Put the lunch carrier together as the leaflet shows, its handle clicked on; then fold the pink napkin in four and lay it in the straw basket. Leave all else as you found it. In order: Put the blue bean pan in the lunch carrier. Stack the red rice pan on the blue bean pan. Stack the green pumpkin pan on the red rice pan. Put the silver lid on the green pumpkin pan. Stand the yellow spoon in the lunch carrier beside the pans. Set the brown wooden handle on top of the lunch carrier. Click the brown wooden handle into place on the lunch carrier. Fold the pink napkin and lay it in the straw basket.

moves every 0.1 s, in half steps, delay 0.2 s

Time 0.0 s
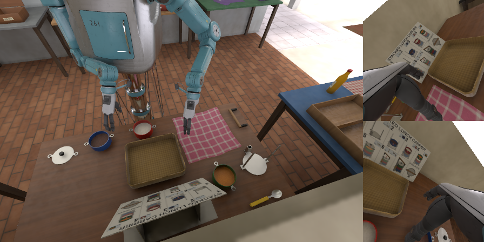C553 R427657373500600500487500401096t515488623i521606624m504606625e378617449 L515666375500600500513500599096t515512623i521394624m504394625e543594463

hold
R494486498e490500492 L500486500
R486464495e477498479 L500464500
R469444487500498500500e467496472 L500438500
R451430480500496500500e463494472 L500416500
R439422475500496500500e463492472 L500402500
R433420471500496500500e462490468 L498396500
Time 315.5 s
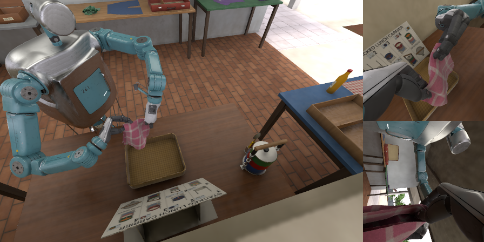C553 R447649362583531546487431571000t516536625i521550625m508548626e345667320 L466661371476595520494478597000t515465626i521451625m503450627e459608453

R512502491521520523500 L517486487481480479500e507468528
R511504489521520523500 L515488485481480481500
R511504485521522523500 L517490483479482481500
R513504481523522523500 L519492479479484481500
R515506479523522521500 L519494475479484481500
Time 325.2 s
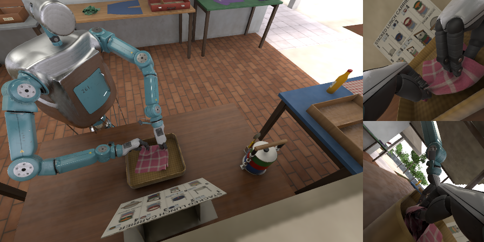C553 R458706361561578515571439535000t516536625i521550625m508548626e352660314 L481708364510599495463509593000t515465626i521451625m503450627e456627451

hold
hold
hold
R502492496500500498500 L500492498498500498500
R504482490 L502482494494500496500
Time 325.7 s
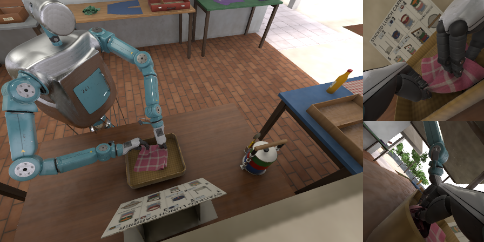C553 R457707362560579514571440535000t516536625i521550625m508548626e353659313 L480709365508600497463506593000t515465626i521451625m503451627e456628451

R503474486502500496500 L504474490490500494500
R503468484502500496500 L503470488486500493500
R503464480502500496500 L501462486484500491500
R507460476502500494500 L503458484482500491500
R507458474502500494500 L505454480481498489500
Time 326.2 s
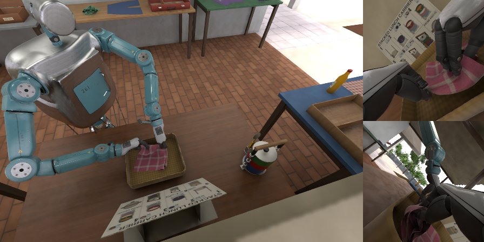C553 R458702360561577515570438535000t516536625i521550625m508548626e351657312 L481704363512599490463514592000t515465626i521451625m503451627e457627454

R507454470502500494500 L507450478481498489500
R510450463502500494500 L507446474479498489500
R510450461502500494500 L509444470479498489500e500510506
R512450457502500494500 L508444466479500487500e498508498
R512452453502500494500 L508446462479500487500e494512492
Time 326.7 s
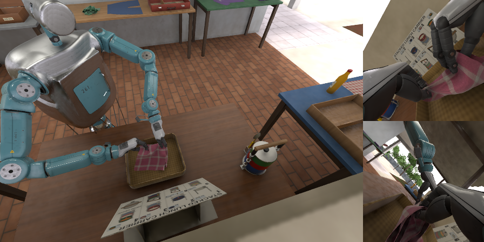C553 R460690352565574516567434534000t516536625i521550625m508548626e349653308 L483691357522594474465532588000t515465626i521451625m503451627e459630459

R514458449502500494500 L510450457479498489500e489516485
R513466447500500494500 L512456455480498491500
R515474445500500494500 L514466455482500493500
R515480445502500496500 L514474455484500493500
R514488449502500496500e505522514 L512484457486502493500
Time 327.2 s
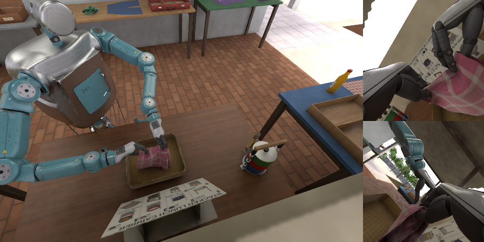C553 R464678339569570517563430533000t516536625i521550625m508548626e347650306 L486677345532585458468551580000t515465626i521451625m503451627e457633456

R514494449502500496500 L510490459486502493500
R514500453502502496500 L510494461488502495500
R514500457500502496500 L510496465490500496500
R510500465500500496500 L509496472492500496500
R507502474 L505500478494500498500
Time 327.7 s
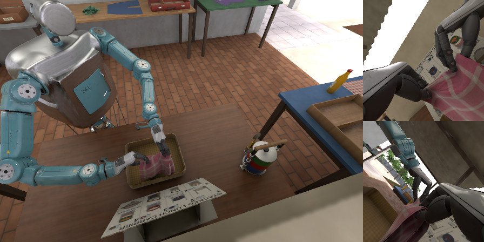C553 R468675326572567518560427532000t516536625i521550625m508548626e349655310 L489673334536577447472563573000t515465626i521451625m503451627e450638447

R503502484 L503500488
R502500494 L502500496498500498500
hold
hold
hold
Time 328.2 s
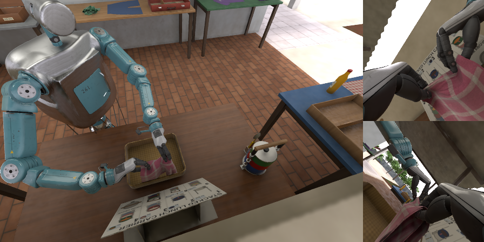C553 R469675320573566518559426532000t516536625i521550625m508548626e351657311 L491672329537574443474567570000t515465626i521451625m503451627e445640440

hold
hold
hold
hold
hold
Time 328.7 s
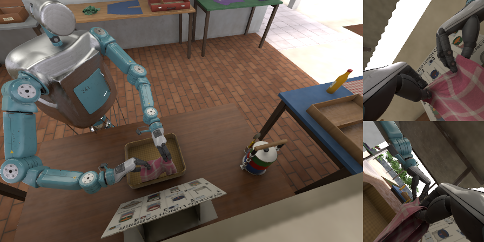C553 R469675320573566518559426532000t516536625i521550625m508548626e351657311 L491672329537574443474567569000t515465626i521451625m503451627e444641440

hold
hold
hold
hold
hold
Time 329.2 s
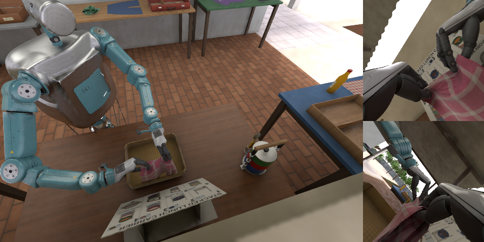C553 R469675320573566518559426532000t516536625i521550625m508548626e351657311 L491672329537574443474567569000t515465626i521451625m503451627e444641440

hold
hold
hold
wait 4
R500508500 L500506500
R500516502500500502500 L500514502500500502500
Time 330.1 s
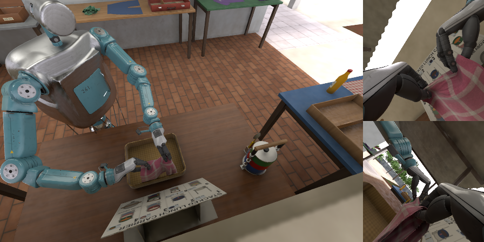C553 R469675320573566518559426532000t516536625i521550625m508548626e351657311 L491672329537574443474567569000t515465626i521451625m503451627e444641440

R500522504 L498520504502500502500
R498524506498500502500 L496522506504500502500
R495526516498500504500 L495524514506500502500
R493526526498500504500 L495526522508498504500
R490528535498500504500 L493528530510498506500
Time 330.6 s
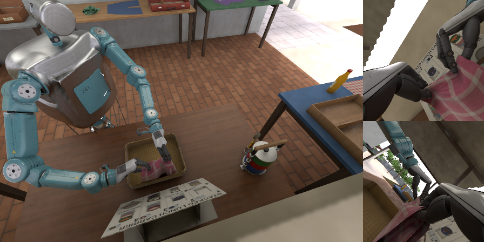C553 R469680321572567518560427533000t516536625i521550625m508548626e351658312 L490677330536575445473565571000t515465626i521451625m503451627e444642440

R488532543498500506500 L490530535512498505500
R486534547498500506500 L488534539516498507500
R486534549500500506500 L488536541518500507500
R486534549500500506500 L490538541518502509500e525474525
R488534549498500506500 L490540541519502511500e521472519
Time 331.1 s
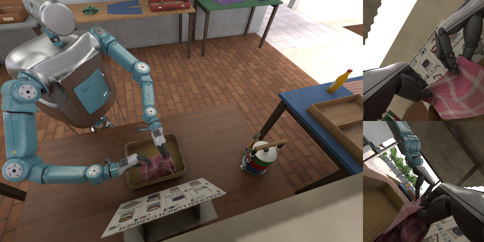C553 R466689331569570517563430534000t516536625i521550625m508548626e349660313 L488685339533583454469555577000t515465626i521451625m503451627e449642448

R488532547 L490540541519502511500e519472513
R488532547498500504500 L490540539521502511500
R488532547498500506500 L490538537521502513500
R488526545498500506500 L490536533521502513500
R488524543500500506500 L492534532521502511500
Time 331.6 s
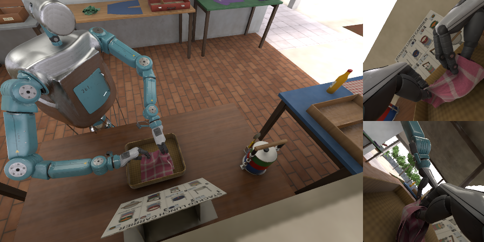C553 R463698344566574516567434534000t516536625i521550625m508548626e347662315 L484696350524592469466538586000t515465626i521451625m503451627e454635453

R488524541500498506500 L491530530521502511500
R490522537498498504500 L491528528519500511500
R492520534498500504500 L493524528518500509500
R492516532498500504500 L495522526516500509500e502492496
R491514530 L495520522514500507500e500504502
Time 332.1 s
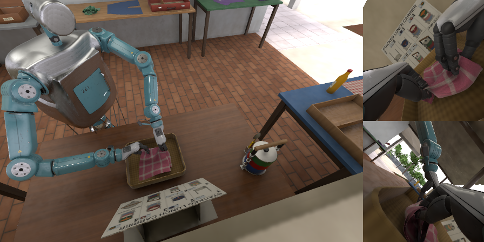C553 R459704355562577515569437535000t516536625i521550625m508548626e349661315 L482705359514598486464519591000t515465626i521451625m503451627e456628451

R493512524500500504500 L495518518512500507500e498508502
R495510520 L495514514510500506500e498506500
R496506510 L496510508506500504500
hold
R500500500
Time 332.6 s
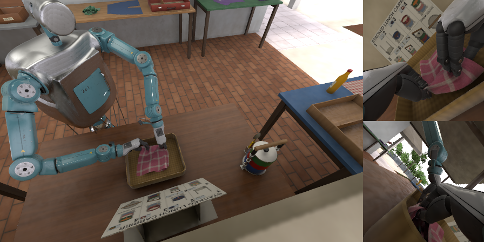C553 R458708362560579515571439535000t516536625i521550625m508548626e351661314 L480709365509600497463506593000t515465626i521451625m503451627e456628451

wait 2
Rt502527489i498485493m497492495
Rt500512495i500498498m497503498
Rt499496499i500516502m497516500
Rt499489499i500519500m499517500
Rt499485501i498517500m499518501
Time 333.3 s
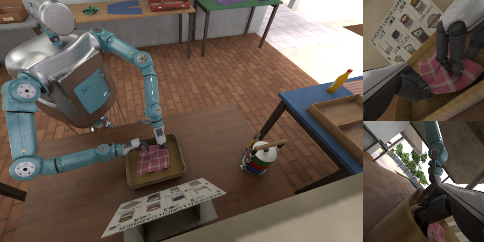C553 R458708362560579515571439535000t517536625i523550625m505548625e351661315 L480709365508600497463506593000t515465626i521451625m503451627e456628451

Rt499491500i499508499m500509500
Rt500497500i499502500m500504500
hold
hold
hold
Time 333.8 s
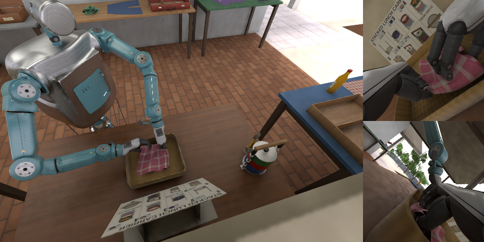C553 R457708362560579515571439535029t515525624i521569626m504569625e351661315 L480709365508600497463506593000t515465626i521451625m503451627e456628451

hold
R498498500
R492494498500500502500
R482490495500502504500
R476486491500504506500
R471484489500504508500
R471480489500504508500
R471476489502504508500
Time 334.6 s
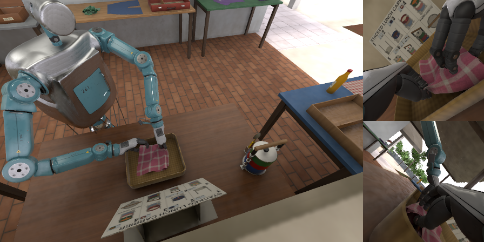C553 R453705360558581514574441534029t515525624i521569626m504569625e350657311 L480709365508600497463506593000t515465626i521451625m503451627e456628451

R471470489502506508500
R471466487502506508500
R471462487504508506500
R473456487504512504500
R477454489506514504500e483460483
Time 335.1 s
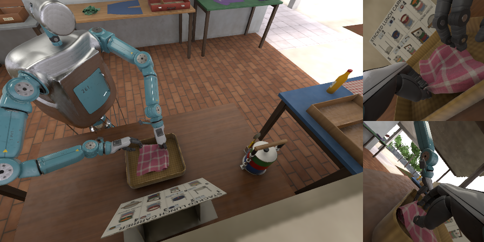C553 R445698357552584513579446529029t515525624i521569626m504569625e347645304 L480709365508600497463506593000t515465626i521451625m503451627e456628451

R480456491506514502500
R486468493504510502500
R494484496
hold
hold
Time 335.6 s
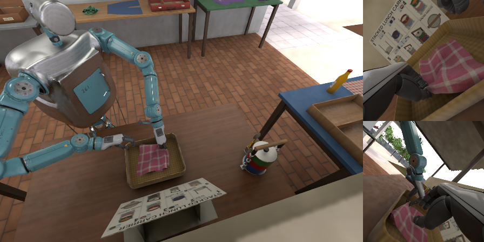C553 R440688355551585511583447518029t515525624i521569626m504569625e342637300 L480709365508600497463506593000t515465626i521451625m503451627e456628451

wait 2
Lt503471488i498516492m502509494
Lt502485494i499503498m501499497
Lt501502498i500489500m501486500
Lt500509499i500481501m501484500
Lt500512500i500484500m501485500
Lt500508500i500492499m500494499
